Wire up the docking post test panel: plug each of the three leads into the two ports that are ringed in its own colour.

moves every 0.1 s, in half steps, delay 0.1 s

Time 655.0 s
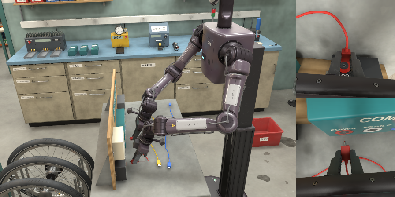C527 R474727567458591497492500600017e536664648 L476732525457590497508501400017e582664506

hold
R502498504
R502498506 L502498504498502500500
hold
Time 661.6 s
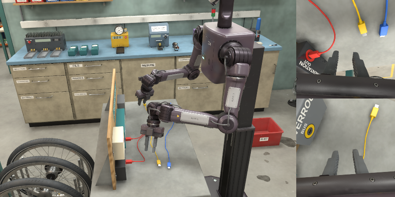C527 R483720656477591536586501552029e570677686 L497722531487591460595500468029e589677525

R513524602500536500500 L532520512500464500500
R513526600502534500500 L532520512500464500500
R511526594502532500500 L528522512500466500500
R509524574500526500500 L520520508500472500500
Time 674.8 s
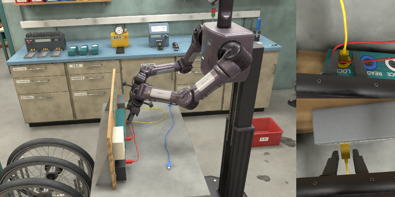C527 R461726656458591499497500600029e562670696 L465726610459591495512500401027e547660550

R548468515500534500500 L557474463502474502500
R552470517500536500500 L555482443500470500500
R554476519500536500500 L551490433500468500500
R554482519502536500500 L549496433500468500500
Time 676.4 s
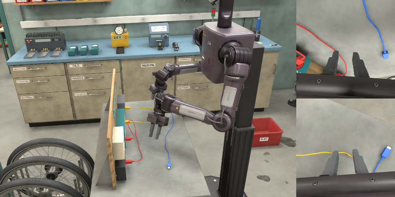C527 R507720676478591537587501550029e597672696 L502723560476591465584501446029e587677528

R556514523500536500500 L541508435500470500500
R556516523500536498500 L541510435500470500500
R556518523500536498500 L541510437500470500500
R556520523500536500500 L541512437500470500500
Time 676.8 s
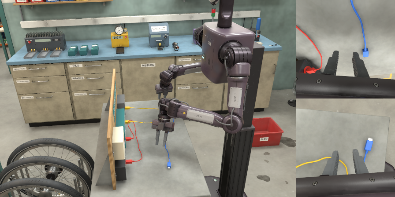C527 R519724681490591541597500524029e605669696 L511725546485591460594501467029e596677524

R554520523502536500500 L539514439500472500500
R544520517502530500500 L531516450500476500500
R530518510500522500500 L522516464500482500500
R516512506500512500500 L514510480498490500500
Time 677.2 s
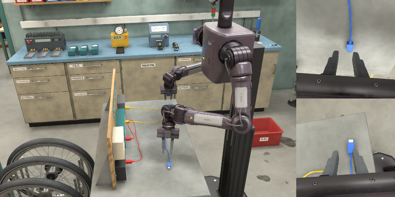C527 R530729686501590543600500498029e611666697 L519728533494591459599501487029e604676522

L506502494498496500500
L502500500
hold
R502500500 L500500500
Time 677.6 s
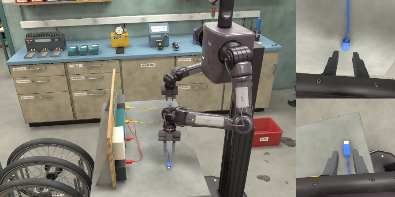C527 R532730686503590543600500492029e612666697 L521730530496591458600501492029e606676521

R504522506 L500522492
R506550512 L500550482500500498500
R504550510 L500552484
R502536504 L500536494
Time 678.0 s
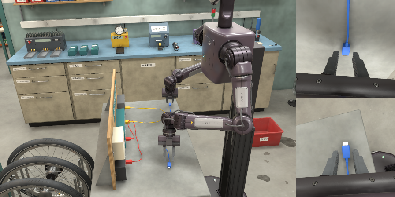C527 R533738688503590543600500492029e610665701 L520738528497590457600500492029e604675518

R502520500 L502520500
R502510500 L504510500
hold
hold
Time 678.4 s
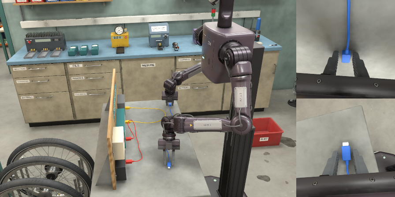C527 R533742688503590543600500492029e608665702 L520741528497591458600500492029e603674517

R502498498498500500471 L502500500502500500471
hold
L502498500500500500500
L502498500
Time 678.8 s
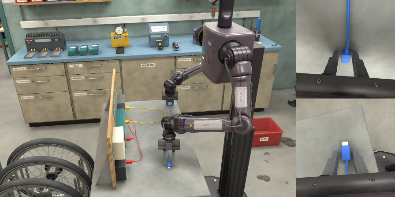C527 R533741688503591542600500492020e609665701 L520741528497591458600500492017e603674518

hold
hold
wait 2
R494478488500490500500 L500486500500508500500
R484456472500478500500 L496472500500518500500
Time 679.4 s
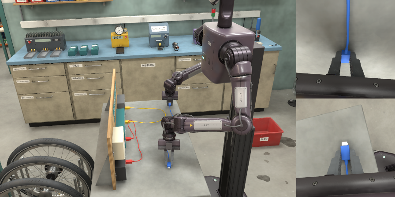C527 R533741688503591542600500493017e609665701 L520741528497591458600500491017e603674517

R475450454500470500500 L490464498500524500500
R469450440500466502500e470514496 L484460496500528500500
R467450432500464500500e466520490 L478460496500530500500
R465452430500464500500e464524484 L476462498500530500500
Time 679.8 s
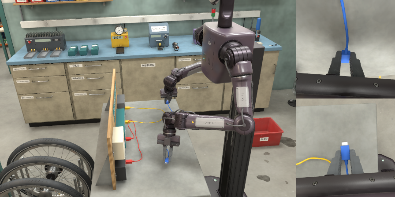C527 R525729675491591541598500521017e604667701 L516732527487591460595500469017e605674516

R465454430500464500500 L474464500500530500500
R467454430500464500500 L474464498500530500500
R467458430500464500500 L472464498500530500500
R465460428500464500500 L472466498500530500500
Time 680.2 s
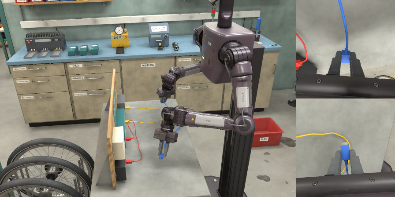C527 R517719659480591537588500547017e595672696 L510724527479591464585499448017e605675518

R463462425500464500500 L470466498500530502500
R463468423498464500500 L470466498500528502500
R461472423498462500500 L468466498500528500500
R459478423500464500500e451518449 L468468498500530500500e470512532
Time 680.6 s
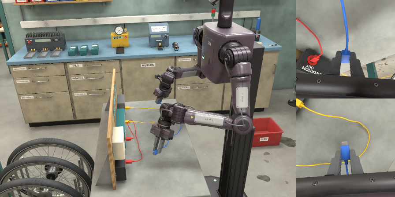C527 R510712644472591531574500568017e588676689 L504718526472591469573500432017e603676521

R455486423500464500500e447514449 L468468500500530500500
R453492423498464500500e445508455 L468468500500530500500
R453500423498464500500e442504463 L468470500500528500500
R453510425498464502500e438500469 L468468498500528500500
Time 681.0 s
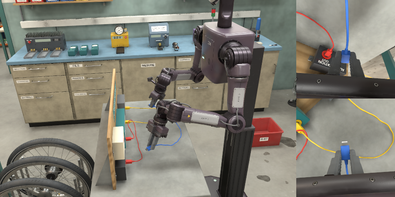C527 R499710626465591522552500585017e576679679 L496711526465591477555500417017e597678528

R451518429500462502500e434492475 L468470500500530500500
R449526433500462500500 L468470500498530500500
R447534437498464500500 L466470500498530500500e453498541
R447540441498464500500 L464472500500530500500e451496547
